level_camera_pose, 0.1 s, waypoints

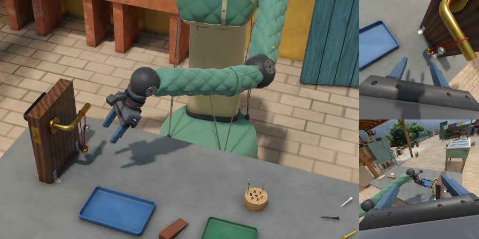R -275 745 1682, 23 22 -95, -97 -3 -24, 110. L -187 1118 1298, -52 85 -10, -39 -13 91, 60. Camera 1277, 2 63 77, 100 -2 0
R431686671523522405403497476110 L453780575448585490461487591060

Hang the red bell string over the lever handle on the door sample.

R431686670523522405403496476110 L466771577447584490461486591069
